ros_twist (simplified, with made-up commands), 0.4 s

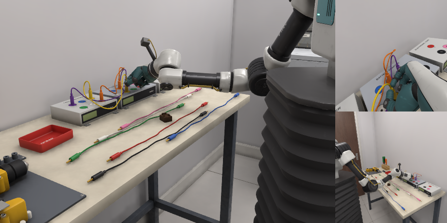R 577 -496 73, 80 6 -59, 8 -100 1, 0, tips 19 34 106, 19 56 107, 7 44 68, -10 41 59, -21 40 54. Base. Camera 364 706 390, 4 -94 -33, -100 -4 -1

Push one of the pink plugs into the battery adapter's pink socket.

twist: {linear: {x: -0.038, y: 0.023, z: 0.043}, angular: {x: -0.03, y: 0.02, z: 0.09}}
gripper: {position: 0.011}
thumb: {thumb_x: 0.000, thumb_y: -0.006, thumb_z: 0.001}
index: {index_x: -0.002, index_y: 0.008, index_z: 0.001}
middle: {middle_x: -0.001, middle_y: -0.001, middle_z: 0.007}
ring: {ring_x: 0.000, ring_y: 0.001, ring_z: 0.006}
little: {little_x: -0.001, little_y: 0.000, little_z: 0.006}
cmd_vel: {linear: {x: 0.000, y: 0.000}, angular: {z: 0.000}}
